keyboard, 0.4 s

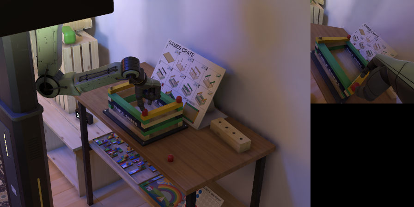R -36 1105 1807, 1 100 0, 57 0 82, 19, tips 19 30 148, 20 83 150, 8 53 89, -13 49 80. Base. Camera 1289, 0 52 85, 100 0 0

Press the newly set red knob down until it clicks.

> d8 f12 w13 middle 0 0 1
